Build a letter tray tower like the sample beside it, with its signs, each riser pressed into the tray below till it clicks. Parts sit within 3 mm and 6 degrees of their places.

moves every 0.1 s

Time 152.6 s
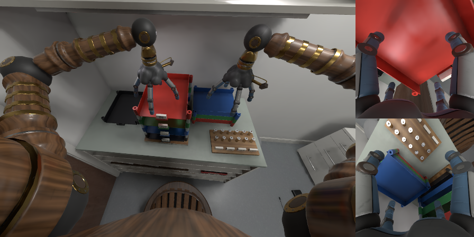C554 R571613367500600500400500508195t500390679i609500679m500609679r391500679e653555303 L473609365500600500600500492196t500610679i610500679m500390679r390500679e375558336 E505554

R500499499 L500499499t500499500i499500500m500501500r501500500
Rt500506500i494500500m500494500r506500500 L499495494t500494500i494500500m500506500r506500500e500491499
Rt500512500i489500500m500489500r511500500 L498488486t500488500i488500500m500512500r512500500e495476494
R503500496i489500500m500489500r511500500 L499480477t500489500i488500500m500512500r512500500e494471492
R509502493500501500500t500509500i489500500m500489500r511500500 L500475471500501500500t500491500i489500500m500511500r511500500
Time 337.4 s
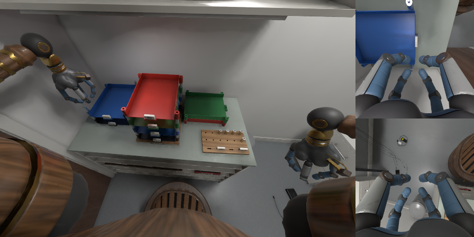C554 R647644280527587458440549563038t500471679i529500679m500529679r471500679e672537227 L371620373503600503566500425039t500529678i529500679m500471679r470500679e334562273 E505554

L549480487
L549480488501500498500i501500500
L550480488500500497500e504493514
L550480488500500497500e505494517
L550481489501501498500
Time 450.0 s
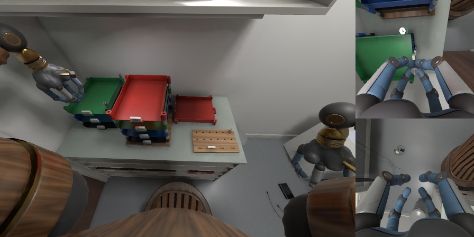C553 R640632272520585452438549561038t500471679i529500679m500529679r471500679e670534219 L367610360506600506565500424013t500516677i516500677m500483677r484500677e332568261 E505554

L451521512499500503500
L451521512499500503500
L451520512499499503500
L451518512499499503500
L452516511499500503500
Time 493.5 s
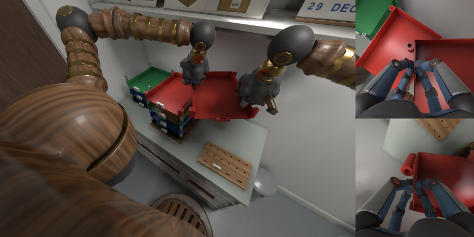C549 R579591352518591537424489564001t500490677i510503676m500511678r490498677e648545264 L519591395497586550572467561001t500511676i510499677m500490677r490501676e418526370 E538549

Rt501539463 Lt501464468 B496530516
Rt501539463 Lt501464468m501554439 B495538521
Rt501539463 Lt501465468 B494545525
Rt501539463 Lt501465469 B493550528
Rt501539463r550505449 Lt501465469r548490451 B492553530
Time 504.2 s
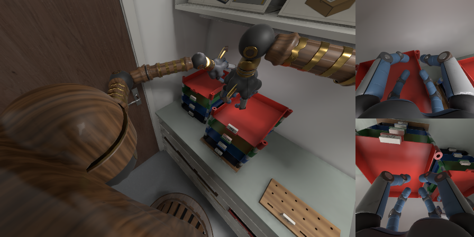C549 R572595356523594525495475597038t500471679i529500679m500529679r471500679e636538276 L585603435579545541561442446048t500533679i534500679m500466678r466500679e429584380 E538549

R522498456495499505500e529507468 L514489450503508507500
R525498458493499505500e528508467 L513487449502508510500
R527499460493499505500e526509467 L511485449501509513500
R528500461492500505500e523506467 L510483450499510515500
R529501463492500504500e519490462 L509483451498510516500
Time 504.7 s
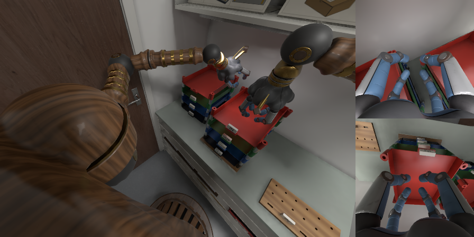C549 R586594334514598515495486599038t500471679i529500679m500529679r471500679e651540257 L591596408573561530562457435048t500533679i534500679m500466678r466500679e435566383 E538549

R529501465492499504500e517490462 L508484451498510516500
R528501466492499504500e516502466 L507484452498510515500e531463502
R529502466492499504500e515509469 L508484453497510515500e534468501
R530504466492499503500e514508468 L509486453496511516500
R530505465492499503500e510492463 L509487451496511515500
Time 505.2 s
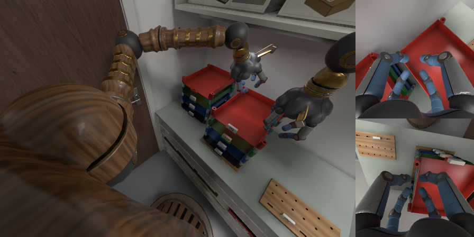C549 R602596316507600501493499600038t500471679i529500679m500529679r471500679e660540236 L595589382557581514559471425048t500533679i534500679m500466678r466500679e450545384 E538549

R530506463492499503500e508491461 L510489448497511514500
R530505461492499503500e509502463 L510491448497510513500
R529507460492499502500e509506463 L511494448497510511500
R528509459493499502500e504492458 L513497448498509509500
R527511458494499502500e501491458 L513502448499508508500
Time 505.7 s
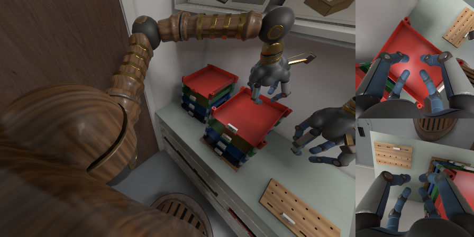C549 R619600294502599488490512599038t500471679i529500679m500529679r471500679e664536212 L601587353540592501550479416048t500533679i534500679m500466678r466500679e471534381 E538549

R526511457494500502500e503504459 L513504448500508506500
R524512457494499502500e503511462 L514508450500507505500
R524513457494499501500e500507462 L514512451501506504500
R523514457495499501500e494492460 L514515452502506503500
R522513456495499501500e492491460 L513518453502506502500
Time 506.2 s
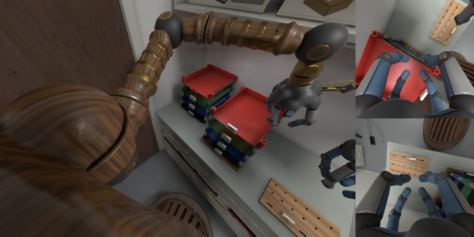C549 R633608269499598478488522597038t500471679i529500679m500529679r471500679e664537187 L609594326532595499540486409048t500533679i534500679m500466678r466500679e492530376 E538549

R521513456495499501500e493501462 L512520454502506502500
R522514457495500502500e494510464 L511524456502506502500
R522515458495500502500e493509467 L511527457502506502500
R522515460495499502500e488491471 L510530459502506502500
R522514461495499502500e487488475 L508533461501506503500
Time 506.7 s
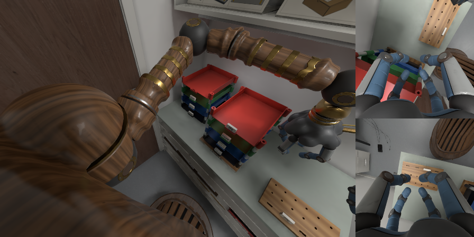C549 R646617246495595469485530594038t500471679i529500679m500529679r471500679e658537166 L616609302527596500530492405048t500533679i534500679m500466678r466500679e514533368 E538549

R521512462495499502500e490499476 L507535464501506503500
R521512464495499502500 L507537466501507504500
R521513465495500502500 L507538467501507504500
R520513466495500502500 L506540467501507505500
R517512467496499502500e492497487 L506540468500507505500
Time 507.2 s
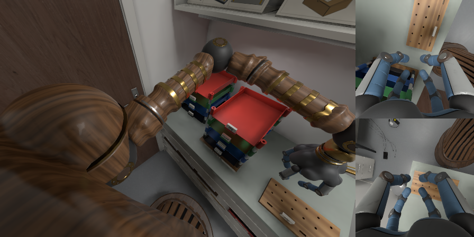C549 R658625226490592461483537591038t500471679i529500679m500529679r471500679e653539153 L621631283517598499518496402048t500533679i534500679m500466678r466500679e533544358 E538549

R515512468496499502500e491484492 L506540469500507505500
R513510468497499501500e491490491 L506540470500506505500
R512510469498499501500e491501484 L508540469501506505500
R510511469e491506483 L510539468501507505500
R508511469e490506482 L511538467501507504500
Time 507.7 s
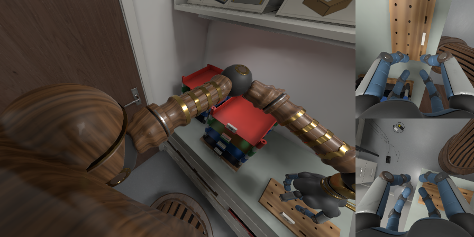C549 R666631208488590457480540590038t500471679i529500679m500529679r471500679e647536144 L626654266506600498505498400048t500533679i534500679m500466678r466500679e550558342 E538549

R505510470500499499500 L511536467501506504500
R502509473501498499500 L511533469501505504500
R500507478501499498500 L510527474501505502500
R498504484501499498500 L508518481501504501500
R498502491 L504509489
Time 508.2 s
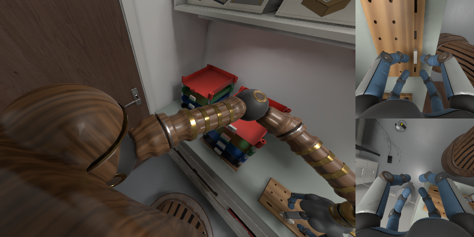C549 R667636196490591459479539590038t500471679i529500679m500529679r471500679e639538134 L632670252499600500496500400048t500533679i534500679m500466678r466500679e561570325 E538549

R498500497
hold
L499499500
hold
hold
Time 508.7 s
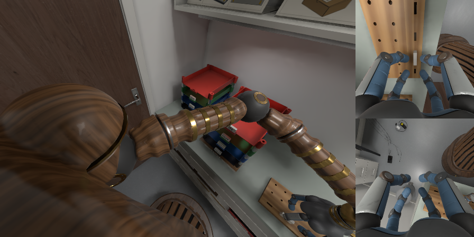C549 R667636196490590459479539590038t500471679i529500679m500529679r471500679e639538133 L632670251500600500496500400048t500533679i534500679m500466678r466500679e562571323 E538549

hold
L497499501
R498499500
hold
hold
hold
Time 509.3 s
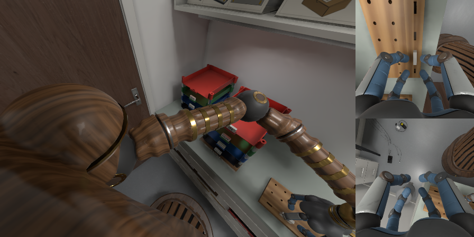C549 R667636196490590458479539590038t500471679i529500679m500529679r471500679e639538133 L632670252500600500496500400048t500533679i534500679m500466678r466500679e561571324 E538549

L498505500
L497511501
L498519501
L498524500
L498524499
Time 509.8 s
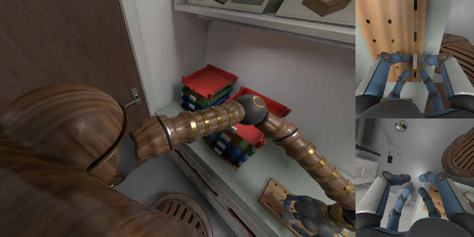C549 R667636196490590459479539590038t500471679i529500679m500529679r471500679e639538133 L631678252499600500496500400048t500533679i534500679m500466678r466500679e562575323 E538549

L499519499
L498510500
L498502500
hold
hold
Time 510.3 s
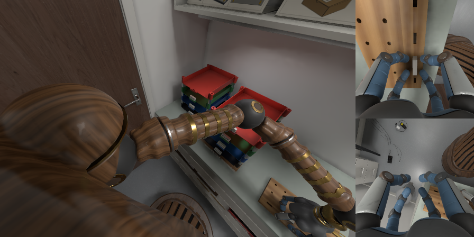C549 R667636196490590459479539590038t500471679i529500679m500529679r471500679e639538133 L631684252500600500496500400048t500533679i534500679m500466678r466500679e562579322 E538549

Lt500494500i494500500m500505501r506500500
Lt500488500i489500500m500510501r511500500
Lt500487500i488500500m500512500r512500500
Lt500487500i487500500m500513500r513500500
Li487500499m500514499r513500499
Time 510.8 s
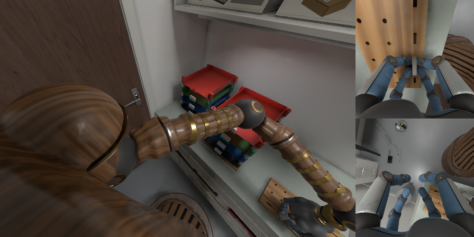C549 R667636196490590459479539590038t500471679i529500679m500529679r471500679e639538133 L631684252500600500496500400021t500519680i521500680m500478680r479500680e562579322 E538549

Lt500496499i494500499m500506499r506500499
Lt500496497i495501497m499504497r504500497
Lt500491495i488502493m498510493r510499494
Lt500486493i482502489m498517490r517499490
Lt500485492i480502488m498519489r519498489
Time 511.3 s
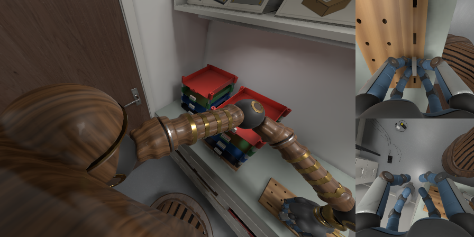C549 R667636196490590459479539590038t500471679i529500679m500529679r471500679e639538133 L631684252500600500496500400015t500516679i518497679m502482678r485502678e561579322 E538549

L499492501i480503488r516497490
L499481501i484508491m495516491r512494493
L498468503i484510491r511492493
L495457506
L492452512i484511491r512491493
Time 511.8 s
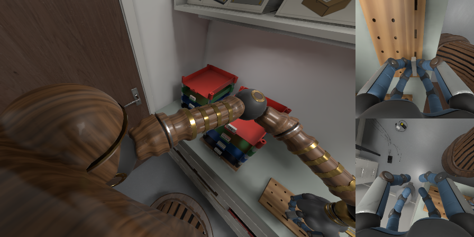C549 R667636196490590459479539590038t500471679i529500679m500529679r471500679e639538133 L630668254500600500496500400012t500515678i516495677m503484677r487504676e560571326 E538549

L489451518
L487452523i484513491m494515491r512490493
L485453526
L484454527501500501500i484514490r512489493
L484455527
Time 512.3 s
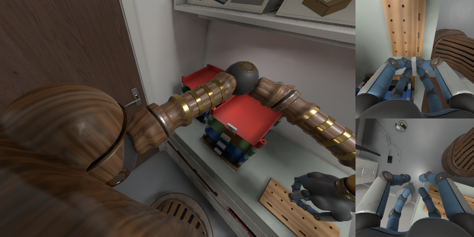C549 R667636196490590459479539590038t500471679i529500679m500529679r471500679e639538132 L623642267501600501496501400012t500515678i516495677m503484677r486504676e552554339 E538549

L484455527t501487492i484515490m493515491r511488493
L483455529
L483456529t501487492m492515491r511487493
L482456529
L482457530
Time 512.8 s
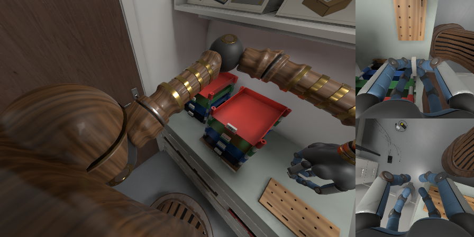C549 R667636196490590459479539590038t500471679i529500679m500529679r471500679e639538132 L614618283501600501496501400012t500515678i516495677m503484677r486503676e538540352 E538549

L481458531501501500500
L480461533
L478463535
L476466537t501487492m491516491r512487493
L474471539
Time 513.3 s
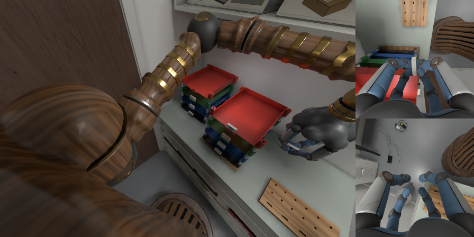C549 R667636196490590459479539590038t500471679i529500679m500529679r471500679e639538132 L603598302501600502495502400012t500515678i516495677m503484677r486503677e520529363 E538549

L473476542t501487492m490516491
L472481543t501486492
L470486544t501486492
L469491545501500500500t501486492
L469494545t501486492
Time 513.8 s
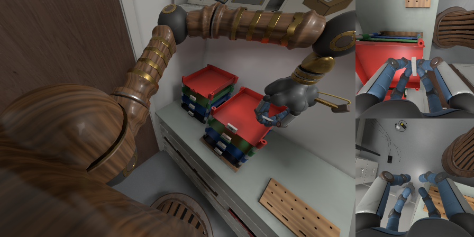C549 R668636195490590459479539590038t500471679i529500679m500529679r471500679e639539132 L587590327502600502495502400012t500515678i516495677m503484677r486503677e496526374 E538549

L469497545t501486492m490516491
L469500545500500500500t502486492m489516491
L468502545t502486492
L468504544t502486492
L469505544t502486492
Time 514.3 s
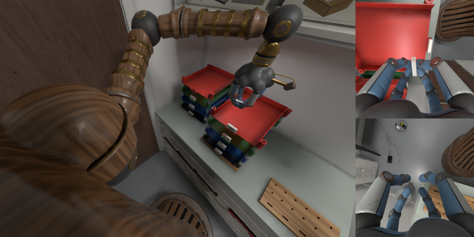C549 R668636195490590459479539590038t500471679i529500679m500529679r471500679e640539132 L570591352502600502495502400012t500515678i516495677m502484678r486503677e472530381 E538549

L469507544501500499500t502486492
L468508544t502486492
L467510543t502486492
L468511542501500500500t502486492m488516491
L469513542501500499500t502486491m488516490
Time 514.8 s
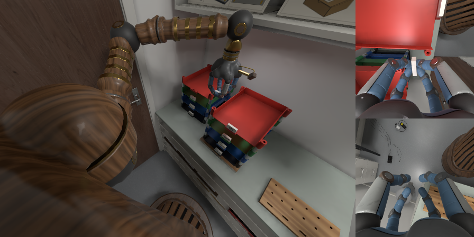C549 R668636195490590459479539590038t500471679i529500679m500529679r471500679e640539132 L553597376504600502495502400012t500515678i516495677m502484678r486503677e449538383 E538549

L469514543t502486491
L469514543501500500500t502486491i485515491
L470515543t502486491
L472515544t502486491
L474515545500500501500t502486491
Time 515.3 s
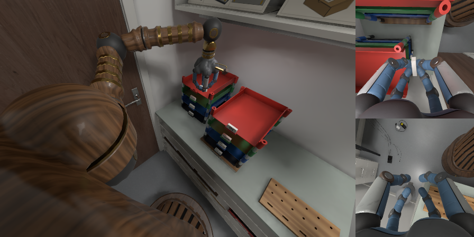C549 R668636195490590459479539590038t500471679i529500679m500529679r471500679e640539132 L537605401504600502495502400012t500515678i516495677m502484678r486503677e433546382 E538549

L476514545500500502500t502485492
L478513544500500502500t502485492
L482510538499500502500t502485491
L487507528499500502500t502485491
L493503515t502485491
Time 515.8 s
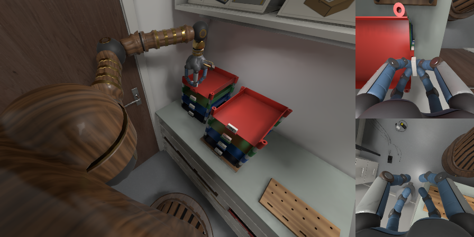C549 R668636195490590458479539590038t500471679i529500679m500529679r471500679e640539131 L528612420501600499494499400012t500515678i516495677m502484678r486503677e430550382 E538549

L497500505501500501500t502485491
Lt502485491
Lt502485491
Lt502485491
Lt502485491
Lt502485491
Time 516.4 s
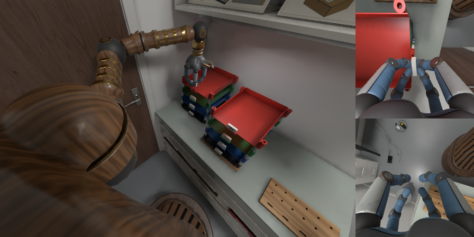C549 R668636195490590458479539590038t500471679i529500679m500529679r471500679e640539131 L527612421500600500494500400012t500515678i516495677m502484678r486503677e431550382 E538549

L500500499t502485491
Lt502485491
Lt502485491
Lt502485491
Lt502485491
L499500500t502485491
L500503501500503500500t502485491
L502506501500506500500t502485491
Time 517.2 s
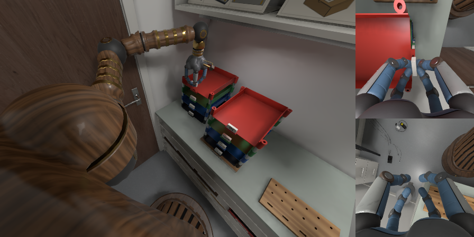C549 R668636195490590459479539590038t500471679i529500679m500529679r471500679e640539132 L528612422500600500492500400012t500515678i516495677m502484678r486503677e431551382 E538549

L502506500501505500500t502485491
L501505500501504500500t502485491
L499508500t502485491
L498512500t502485491
L498512500t502485491
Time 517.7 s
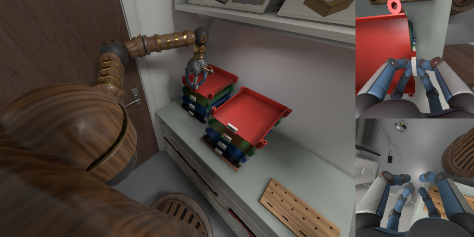C549 R668636195490590459479539590038t500471679i529500679m500529679r471500679e640539131 L529617422500600501486501401012t500515678i516495677m502484678r486503677e432553383 E538549

L499509500t502485491
L499508499500500499500t502485491
L499506499t502485491
L499503499t502485491
Lt502485491
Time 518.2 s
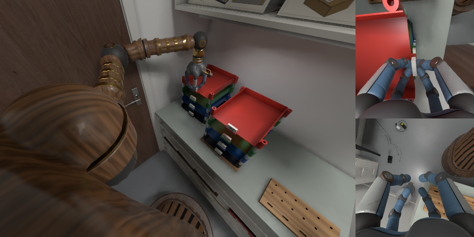C549 R668636195490590459479539590038t500471679i529500679m500529679r471500679e640539131 L529621422500600501486501401012t500515678i516495677m502484678r486503677e432556383 E538549

L499500500t502485491
Lt502485491
Lt502489493i488506493m496512493r510496494
Lt501496498i496504498m497504498r503497498
Lt500501500i501500500m500499500r499500500
Lt500501500i501501500r498499500
Lt500502500i502501500m499498500r498499500
Lt500502500i502501500m499498500r497499500
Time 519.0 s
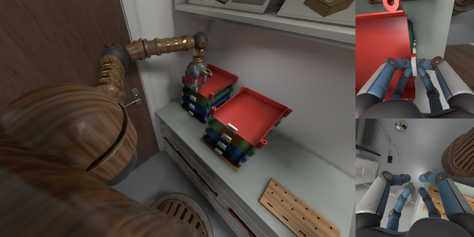C549 R668636195490590459479539590038t500471679i529500679m500529679r471500679e640539132 L529622422500600501486501401016t500517679i517494678m503482678r484505677e432556383 E538549

Lt500507500i506502500m499494500r493498501
Lt500514500i514504501m498486501r485496502
Lt500516500i517505501m498485501r483496502
L498499499t500510500i511503501m498490501r488498501
Li505502501r494499501
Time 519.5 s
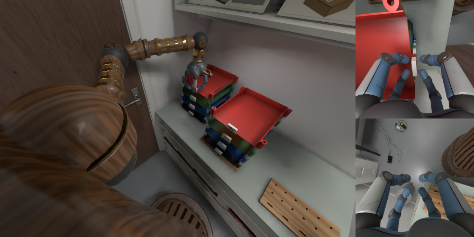C549 R668636195490590459479539590038t500471679i529500679m500529679r471500679e640539131 L529622422500600501486501401047t500534679i533499678m501468679r468501678e431556383 E538549

hold
L499498500m500499500
L499490500
L499482499
L499479499
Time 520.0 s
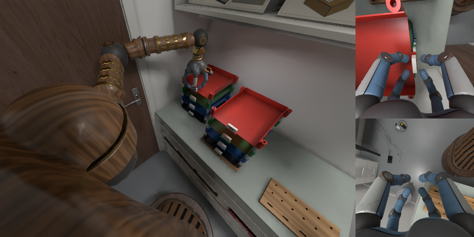C549 R668636195490590458479539590038t500471679i529500679m500529679r471500679e640539131 L529618422500600501486501401048t500534679i534500679m500466679r466500679e432553382 E538549

L499481498501500499500
L498485496502500498500
L496490492503500498500
L494494483503500500500
L492496472503500502500
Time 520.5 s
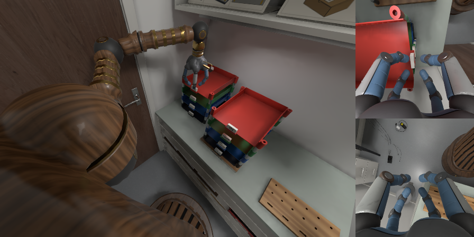C549 R668636195490590458479539590038t500471679i529500679m500529679r471500679e640539131 L528611418502600505486505401048t500534679i534500679m500466679r466500679e428549381 E538549

L490497463504500504500
L489498458504500504500
L488500456504500504500
L488500457504500504500
L489500461503499504500
